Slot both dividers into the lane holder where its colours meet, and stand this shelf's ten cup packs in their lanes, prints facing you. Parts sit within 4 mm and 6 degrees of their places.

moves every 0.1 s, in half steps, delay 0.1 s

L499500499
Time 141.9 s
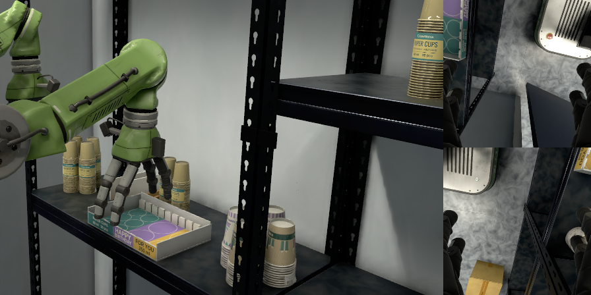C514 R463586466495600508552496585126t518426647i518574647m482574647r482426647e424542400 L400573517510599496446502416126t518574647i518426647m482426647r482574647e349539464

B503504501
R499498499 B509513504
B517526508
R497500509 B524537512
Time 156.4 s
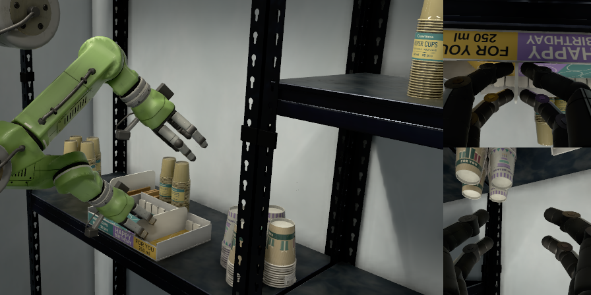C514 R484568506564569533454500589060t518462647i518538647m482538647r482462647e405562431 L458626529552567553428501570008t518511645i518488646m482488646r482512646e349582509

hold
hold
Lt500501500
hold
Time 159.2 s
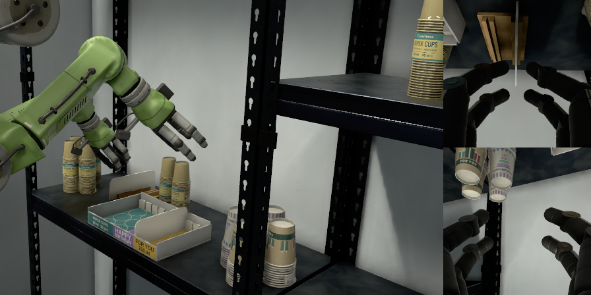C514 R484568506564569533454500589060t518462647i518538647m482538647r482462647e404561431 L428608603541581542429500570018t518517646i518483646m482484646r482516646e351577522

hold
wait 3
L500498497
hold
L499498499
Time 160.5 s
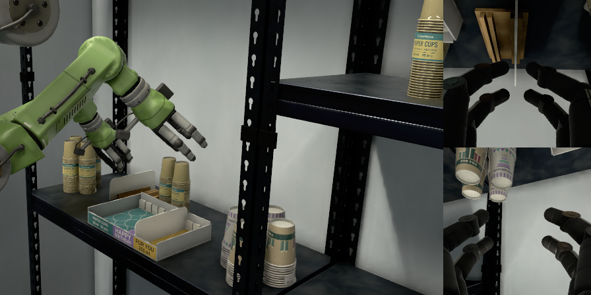C514 R484568506564569533454500589060t518462647i518538647m482538647r482462647e404561431 L430609605541581542428500570018t518517646i518483646m482484646r482516646e353576524

L530530530
L519534518
L510536508
L503534503
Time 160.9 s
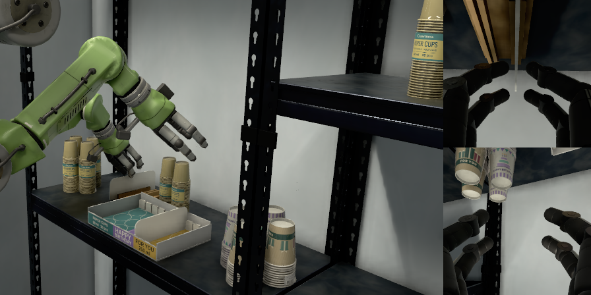C514 R484568506564570533454500589060t518462647i518538647m482538647r482462647e404561431 L437616611541581542428500570018t518517646i518483646m482484646r482516646e358576530

L500528500
L499520499
L499512499
hold
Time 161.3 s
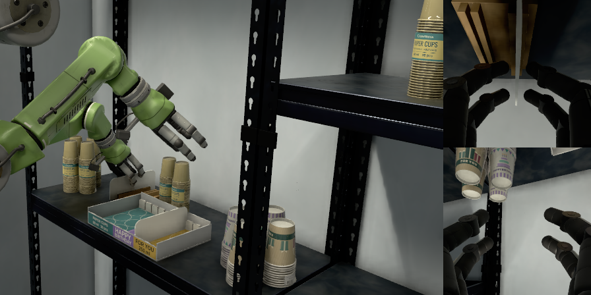C514 R484568506564569533454500589060t518462647i518538647m482538647r482462647e404561431 L437623612541581542429500570018t518517646i518483646m482484646r482516646e359577530

hold
Lt500498500i500502500m500502500r500498500
Lt500496500i500504500m500504500r500496500
Lt500496500
Lt500496500i500504500m500504500r500496500
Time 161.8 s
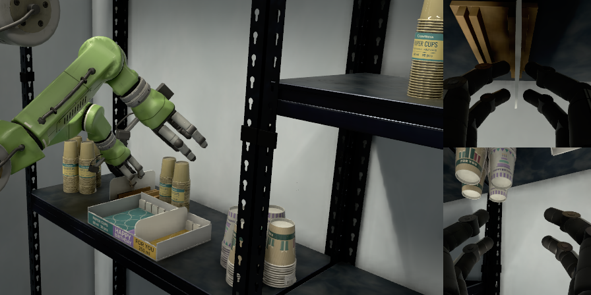C514 R484568506564569533454500589060t518462647i518538647m482538647r482462647e404561431 L437623612541581542429500570012t518514646i518486646m482486646r482514646e358577530

Lt500496500i500504500m500504500r500496500
Lt500496500i500504500m500504500r500496500
Lt500496500i500504500m500504500r500496500
Lt500496500i500504500m500504500r500496500
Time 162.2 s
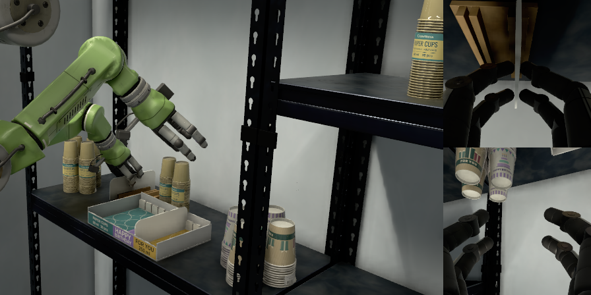C514 R484568506564569533454500589060t518462647i518538647m482538647r482462647e404561431 L437623612541581542428500570004t518510646i518490646m482490646r482510646e358577530

Lt500496500i500504500m500505500r500496500
Lt500497499i500505498m500505498r500495498
Lt500489494i500517491m500517491r500483491
Lt500481489i500528483m500527483r500473483
Lt500479487i500530481m500530481r500470481
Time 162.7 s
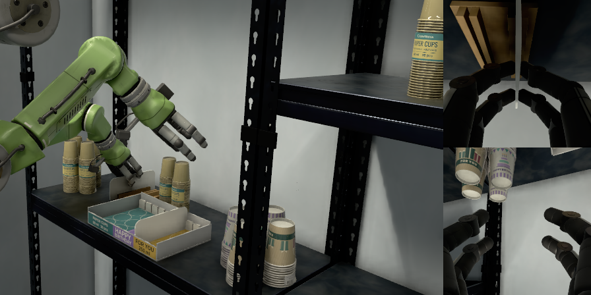C514 R484568506564569533454500589060t518462647i518538647m482538647r482462647e404561431 L437623612541581542429500570000t518506646i518493646m482493646r482507646e358577530

L500494500t500480488i500529482m500529482r500471482
L499482499
L500466494
L503462476
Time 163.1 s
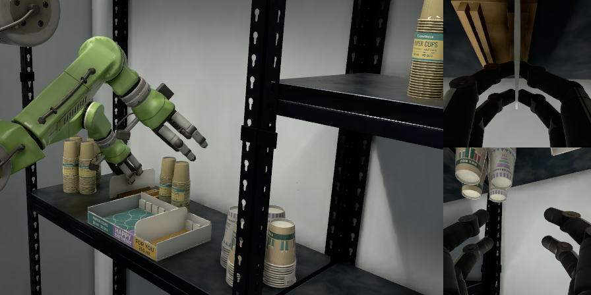C514 R484568506564569533454500589060t518462647i518538647m482538647r482462647e404561431 L437620611541581542428500570000t518506646i518493646m482494646r482506646e359576529

L504464453
L505466428
L505464412
L505470404
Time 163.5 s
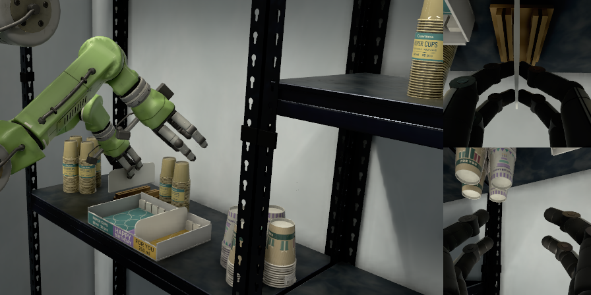C514 R484568506564569533454500589060t518462647i518538647m482538647r482462647e404561431 L438613600541581542428500570000t518506646i518493646m482494646r482506646e356577525

L507476400
L510482397
L512488397
L519498399499498499500
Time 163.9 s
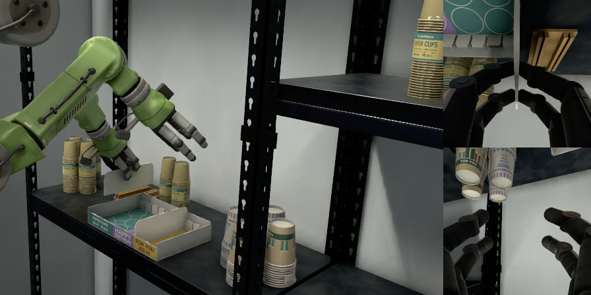C514 R484568506564569533454500589060t518462647i518538647m482538647r482462647e404561431 L440608578541581543428499570000t518506646i518493646m482494646r482506646e350577516

L526504401
L533508408
L534512421
L529512442
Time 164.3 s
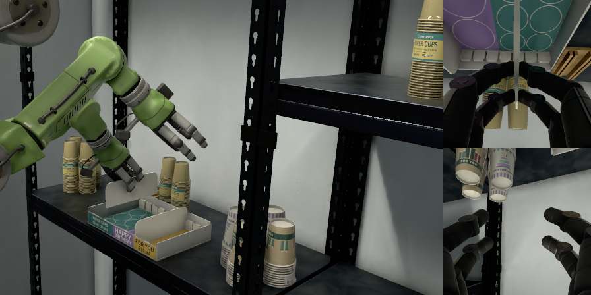C514 R484568506564569533454500589060t518462647i518538647m482538647r482462647e404561431 L447610556541581543427500569000t518506646i518493646m482494646r482506646e349578513

L522508464
L511504482
hold
hold
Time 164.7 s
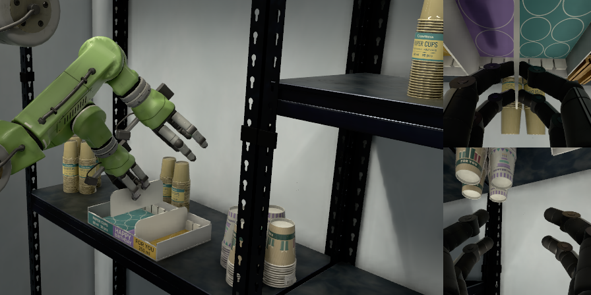C514 R484568506564569533454500589060t518462647i518538647m482538647r482462647e404561431 L450611551541581543428500569000t518506646i518493646m482494646r482506646e351578512

hold
hold
L505510506500502500500
L509518510
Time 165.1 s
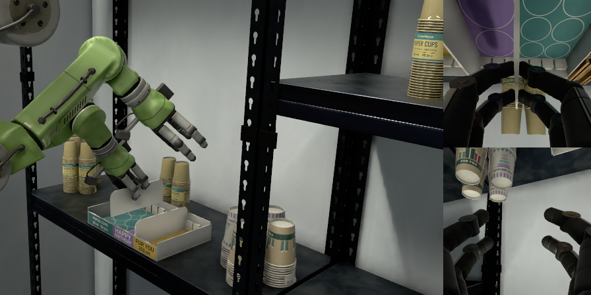C514 R484568506564569533454500589060t518462647i518538647m482538647r482462647e404561431 L450611552541581542428500569000t518506646i518493646m482494646r482506646e351578512

L508520512500502500500
L505518509
L503516503
L500514500
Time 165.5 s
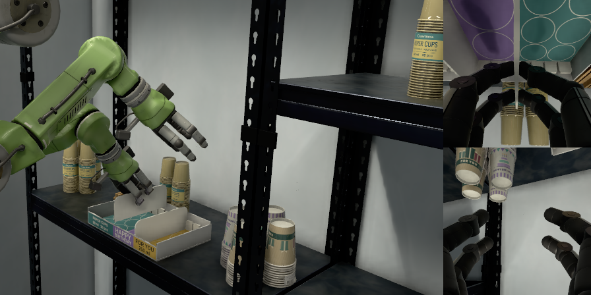C514 R484568506564569533454500589060t518462647i518538647m482538647r482462647e404561431 L452616554541581542429500570000t518506646i518493646m482494646r482506646e352579513

L499514499
L499514499
L499520499
L499526499
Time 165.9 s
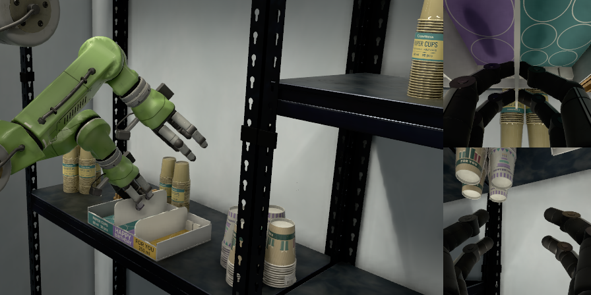C514 R484568506564569533454500589060t518462647i518538647m482538647r482462647e404561431 L452619554541581542429500570000t518506646i518493646m482493646r482506645e352579513

L499526499
L499522499
L499512499
L500502500
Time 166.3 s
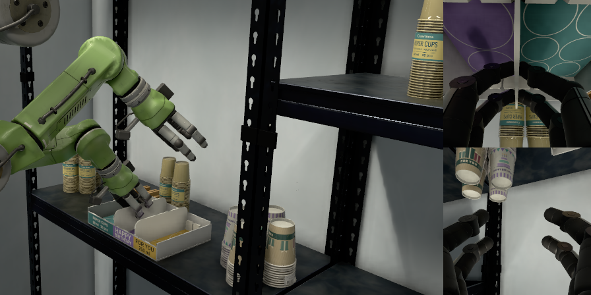C514 R484568506564569533454500589060t518462647i518538647m482538647r482462647e404561431 L452624554541581542429500570000t518506646i518493646m482493646r482506645e351580513

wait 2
Lt500490495i500516492m500516492r500485493
Lt500501500i500501500m500501500r500499500
Li500499500m500499500r500501500
Lt500501500i500499500m500499500r500501500
L499502501t500501499i500498499m500498499r500501499
Lt500502500i500498500m500498500r500502500
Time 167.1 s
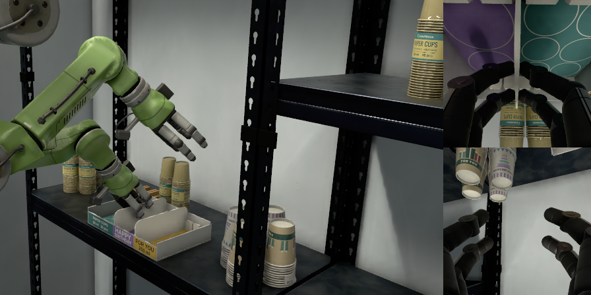C514 R484568506564569533454500589060t518462647i518538647m482538647r482462647e404561431 L452625554541581542429500570001t518508646i518491646m482491646r482509646e351580513

Lt500504500i500496500m500496500r500504500
Lt500503500i500497500m500497500r500503500
Lt500503500i500498500m500497500r500503500
hold
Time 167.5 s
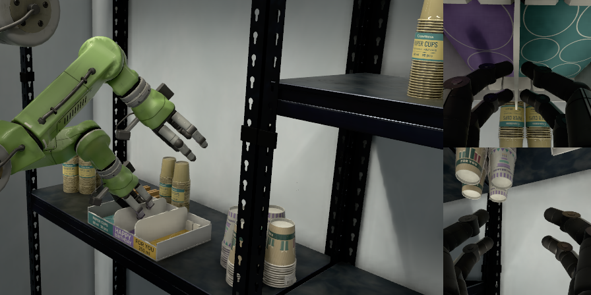C514 R484568506564569533454500589060t518462647i518538647m482538647r482462647e404561431 L452625554541581542429500570009t518512646i518487646m482488646r482512646e351580513

Li500499501
Lt500501501
hold
hold
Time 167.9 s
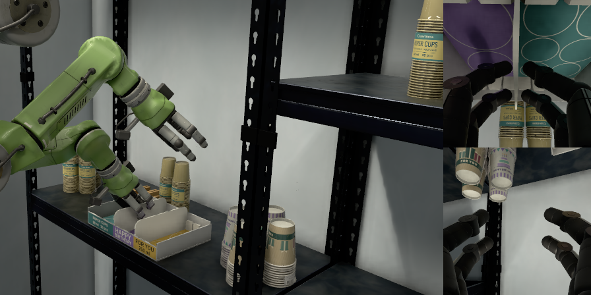C514 R484568506564569533454500589060t518462647i518538647m482538647r482462647e404561431 L452625554541581542429500570011t518514646i518486647m482487646r482513646e351580513

Lr500501501
hold
hold
hold
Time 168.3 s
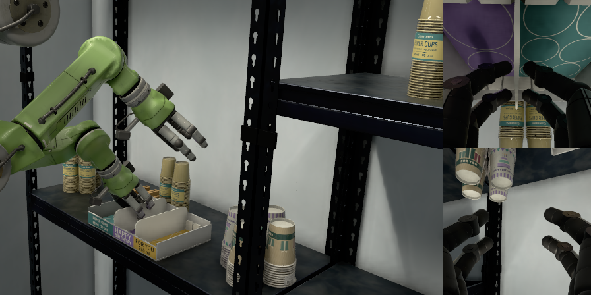C514 R484568506564569533454500589060t518462647i518538647m482538647r482462647e404561431 L452625554541581542429500570012t518514647i518486647m482487646r482514647e351580513

hold
hold
hold
R508512500500502500500t500501500i500498500m500498500r500502500e505516509 L499480499
R518528502500506500500t500510499i500486498m500486498r500514498e510530520 L499462499e503494500
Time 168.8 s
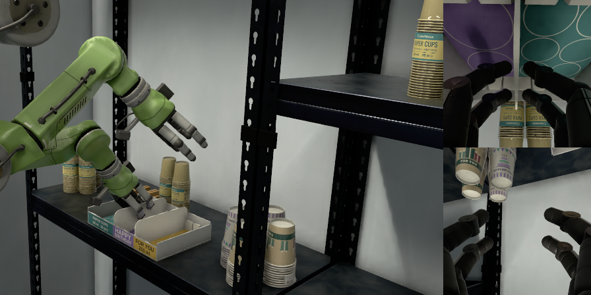C514 R484568506564569533454500589060t518462647i518538647m482538647r482462647e405562432 L452624554541581542429500570012t518514647i518486647m482487646r482514647e351580513

R529544506500516503500t500502500i500498500m500498500r500502500e520538531 L496452504e504488502
R541556509498524504500t500510498i500487497m500487497r500513497e528532537 L491452514t500502500i500497500m500497501r500502500e500488503
R548566511497528506500t500497501i500505501m500505501r500495501 L476454533501500499500t500508500i500492500m500491501r500508500
R549570510500530506500t500497501 L460454552503498497500t500513500i500487500m500486501r500513500
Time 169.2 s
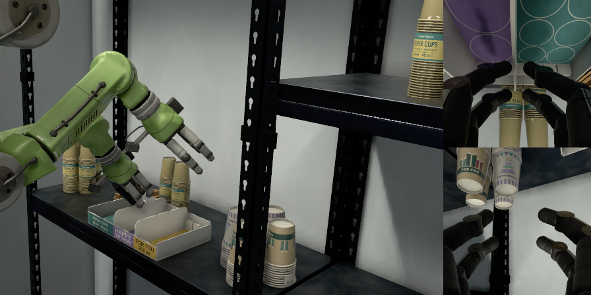C514 R492579507566571524466500594041t518470646i518528645m482528645r482472645e410569439 L451614556542581542429500570014t518515647i518485647m482485647r482515647e350578513

R546566509500528506500 L450452564504496496500t500516500i500483500m500483500r500516500
R539558508498524504500t500498500i500503500m500503500r500497500 L445448571506496495500t500516500i500483500m500483500r500517500
R529542506499518501500 L445446574507496496500
R518528502500510500500 L445446574509496495500
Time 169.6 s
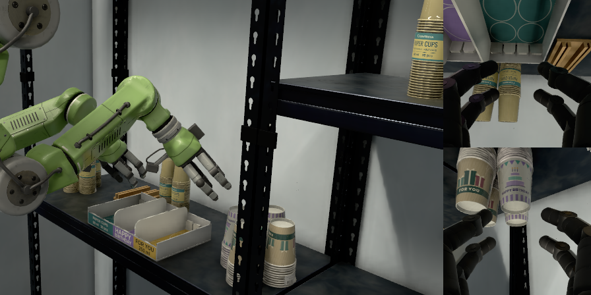C514 R501591509566574511483500599054t518465647i518535647m482535647r482465647e415572445 L442605568543578544428501569048t518532647i518468647m482468647r482531647e346578513

R508514500 L444446572507496493500
L444446572506496495500
R499498499500500500500 L442446573507496496500
L444446572509496495500
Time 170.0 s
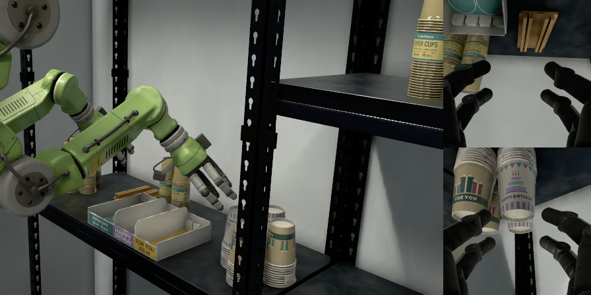C514 R504595509567574508488500599054t518465647i518535647m482535647r482465647e416573447 L430594584546574549426501568059t518537647i518463647m482462647r482538647e343577513

L447448569507496496500
L451452563507496496500
L464464546
L474476531501498499500
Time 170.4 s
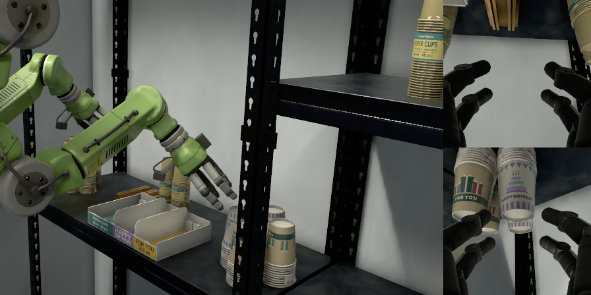C514 R504595510567574508488500599054t518465647i518535647m482535647r482465647e416573447 L419583599547570553425500566059t518537647i518463647m482462647r482538647e344575515

L486488515
hold
hold
hold
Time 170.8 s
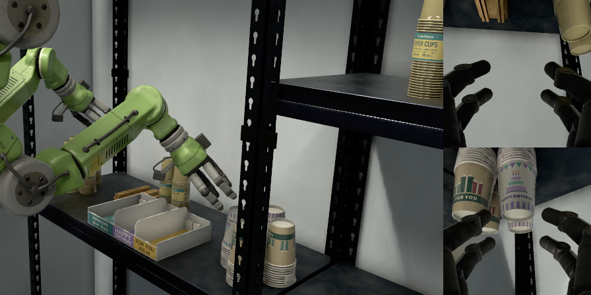C514 R504595509567574508488500599054t518465647i518535647m482535647r482465647e416573447 L416580604547570554424500565059t518538647i518463647m482462647r482538647e345575517

hold
hold
R497498497
hold
hold
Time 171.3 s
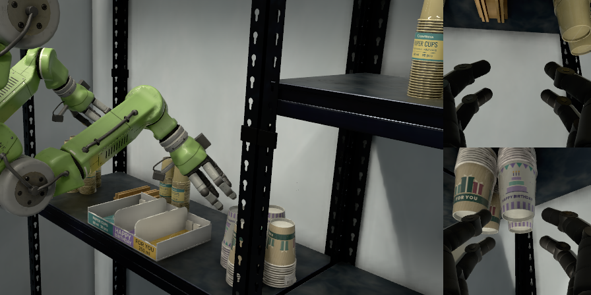C514 R504595509567574508488500599054t518465647i518535647m482535647r482465647e416573447 L416580604547570554424500565059t518538647i518463647m482462647r482538647e345575517

hold
R503500500500500506500
R511502501498500513500
R520504501497500521500
R524506503497500530500
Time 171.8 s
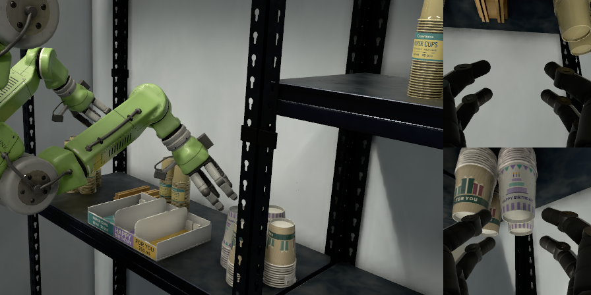C514 R505596509563577508488500599054t518465647i518535647m482535647r482465647e418572449 L416580603547570554424500565059t518538647i518463647m482462647r482538647e345575517

R528508504497500532500
R530508503495500534500
R527508500496498531500
R523510501497498527500
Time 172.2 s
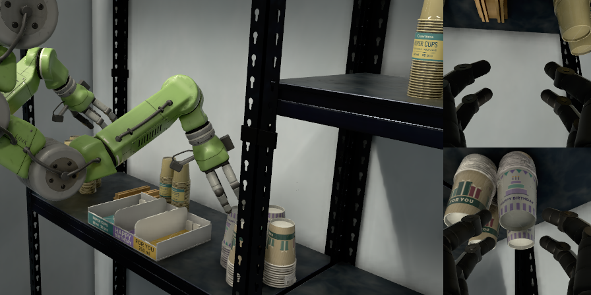C514 R510598510544590505488500599054t518465647i518535647m482535647r482465647e429568459 L416580604547570554424500565059t518538647i518463647m482462647r482538647e345575517

R517522501499500517500
R511532501500500508500
R504532499
R499522499
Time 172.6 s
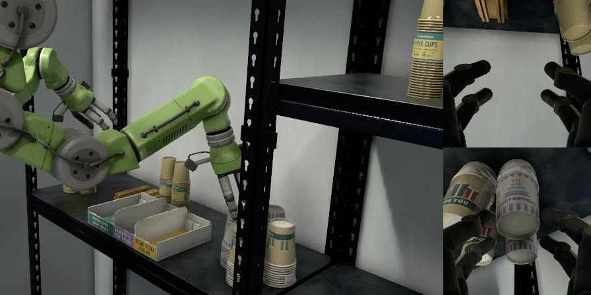C514 R514603511531595504487500599054t518465647i518535647m482535647r482465647e436566463 L416580603547570554424500565059t518538647i518463647m482462647r482538647e345575517

R497510500
hold
hold
Rt500503500i500497500m500497500r500503500
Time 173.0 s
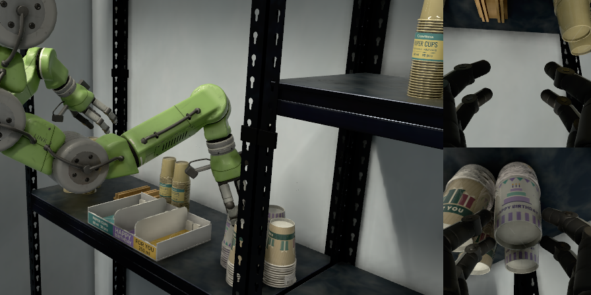C514 R514606511531595504487500599054t518465647i518535647m482535647r482465647e436567463 L416580603547570554424500565059t518538647i518463647m482462647r482538647e345575517

Rt500506500i500495500m500495500r500505500
Ri500495500m500495500r500505500
Rt500506500i500495500m500495500r500505500
Rt500506500i500495500m500495500r500505500
Rt500501500i500500499m500495500r500505500
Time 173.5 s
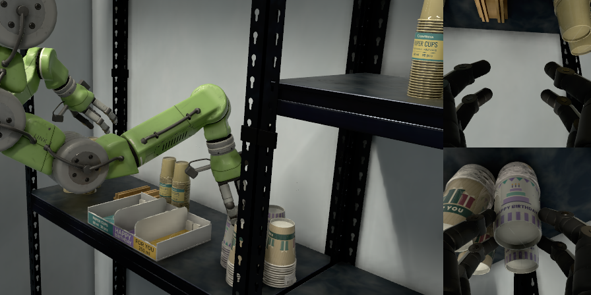C514 R514606511531595504487500599044t518471647i518531647m482530647r482471647e436567463 L416580603547570554424500565059t518538647i518463647m482462647r482538647e345575517

R499500499t500500499m500500499r500501500
Rt500506499i500493499m500494499r500505499
Rt500507498i500492499m500493498r500506498
Ri500492499m500492498r500507498
Ri500493499m500494499r500505499
Rt500504499i500494499r500504499
Rt500505499
R497496500i500493499m500493499r500506499
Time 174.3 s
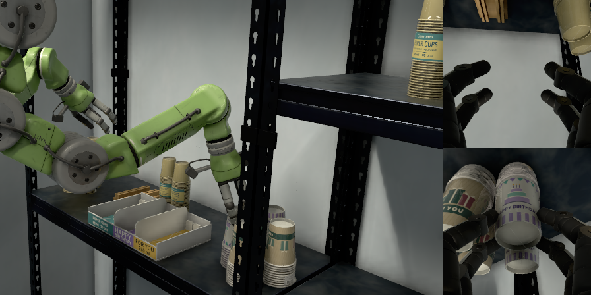C514 R514606511531595504487500599041t519473647i518529646m482528646r482473646e436567463 L416580603547570554424500565059t518538647i518463647m482462647r482538647e345575517

R493484504
R484470512i500494499m500494499r500504499
R465456524500492500500t500504499i500495499m500495499
R447448537500484500500
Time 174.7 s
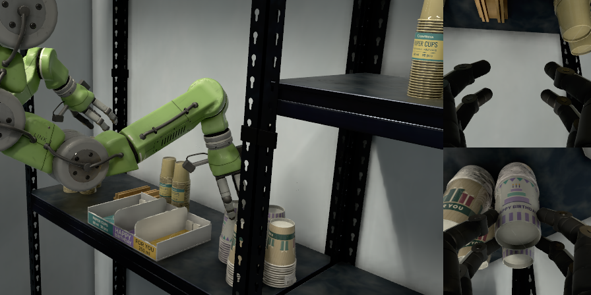C514 R510601514531595505485500599041t519473647i518529646m482528647r482473646e435566463 L416580603547570554424500565059t518538647i518463647m482462647r482538647e345575517

R435446545500478500500
R429448550499474501500t500505499i500494499e483474508 Le501502501
R426454553500470503500i500493499m500494499r500505499
R425462554500470503500t500506499r500506499
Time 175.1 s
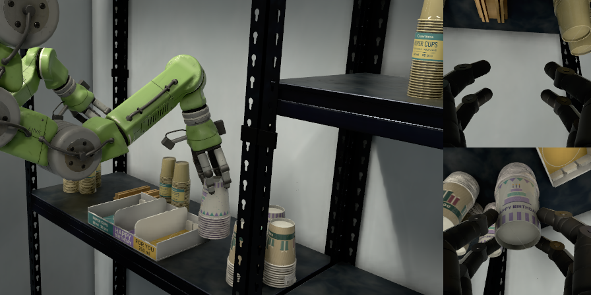C514 R498591523530595509469500595041t519473647i518529646m482528647r482473646e432562464 L416580603547570554424500565059t518538647i518463647m482462647r482538647e345575517

R422470554500468503500
R422476557501468501500
R419486557501468501500
R419492557500468500500
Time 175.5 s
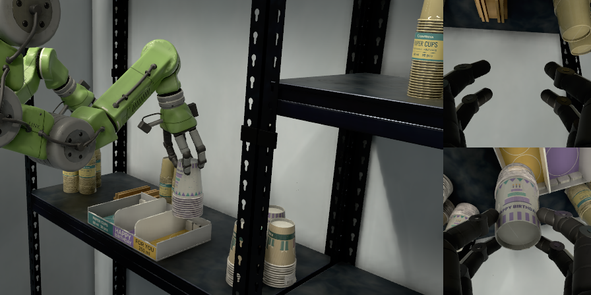C514 R481586535526595516448500586040t519473647i518529647m482528647r482474646e429559466 L416580604547570554424500565059t518538647i518463647m482462647r482538647e346575517

R425498554499470501500
R432502547500472503500
R449502536501482501500t500505499m500493498r500505499
R466502522501492501500
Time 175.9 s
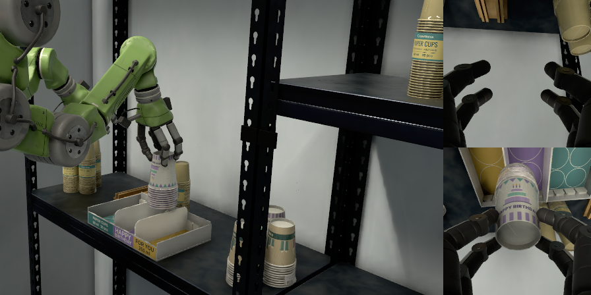C514 R465586547522596520431501573040t519473647i518529647m482528647r482474646e426559470 L416580604547570554424500565059t518538647i518463647m482462647r482538647e345575517

R482500510t500504499i500494499m500494499r500504499
Rm500495499r500503499
hold
Ri500495499
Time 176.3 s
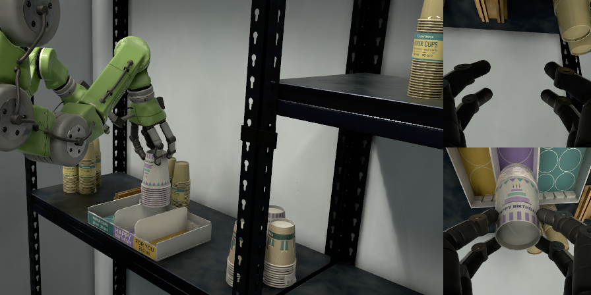C514 R462586549521596520430500572040t519473647i518529647m482528647r482473646e425559471 L416580604547570554424500565059t518538647i518463647m482462647r482538647e345575517

hold
hold
R507514505500498500500
R514530509
R514542509501498501500e503512500
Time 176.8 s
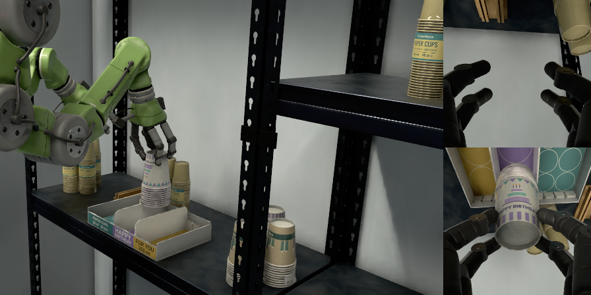C514 R463588550521596520430500571040t519473647i518529647m482528647r482473646e426560472 L416580603547570554424500565059t518538647i518463647m482462647r482538647e345575517

R511546509503498500500
R507548507
R504546504i500493499m500494499r500505499
R504536504t499505499r500506499
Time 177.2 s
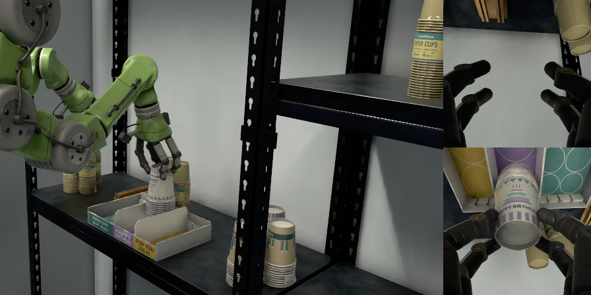C514 R465597552520596521429499570040t519473647i518529647m482528647r482473646e426563471 L416580604547570554424500565059t518538647i518463647m482462647r482538647e345575517

R507526505i500494499r500505499
R507522505t500504499i501495499m501495499r501504500
R504518502
R501510501
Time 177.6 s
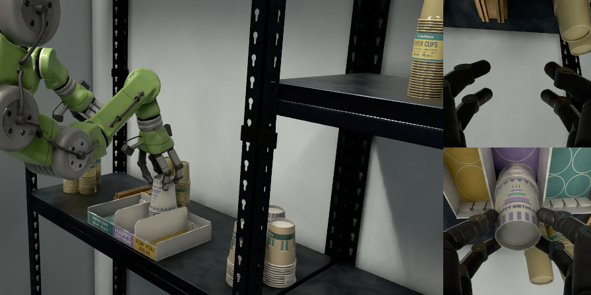C514 R467604553520596521429499570040t518473647i518529647m482528647r482473646e426565471 L416580604547570554424500565059t518538647i518463647m482462647r482538647e345575517

hold
hold
Ri501494499r501504499
Ri500495499m500496499r500503499
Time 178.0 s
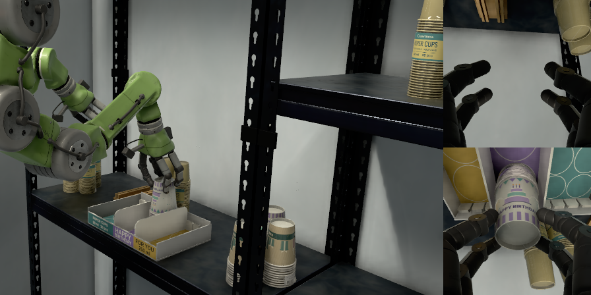C514 R467605554520596522429499570041t519473647i518529647m482528647r482473647e426566471 L416580604547570554424500565059t518538647i518463647m482462647r482538647e345575517

Rt500501500i500498500m500499500r500501500
Rt500499500i500501500m500501500r500499500
Rt500499500i500501500m500501500r500499500
Rt500498500i500502500m500502500r500498500
Rt500497500i500503500m500503500r500497500
Rt500494500i500506500m500506500r500494500
Rm500504500
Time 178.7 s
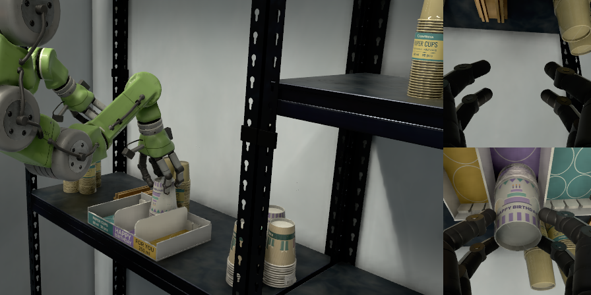C514 R467606554520596521429499570049t519468647i518533647m482532647r482469647e426566471 L416580604547570554424500565059t518538647i518463647m482462647r482538647e345575517

Ri500502500
hold
Ri500499500
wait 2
R499478499
R502458496
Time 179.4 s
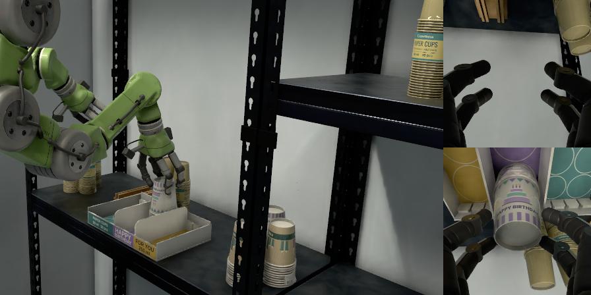C514 R467605553520596521429499570054t519465647i518535647m482534647r482466647e426565471 L416580604547570554424500565059t518538647i518463647m482462647r482538647e345575517

R512454486500502497500
R530458473502508496500m500501500r500499500
R553464455506520489500
R570470440508530482500
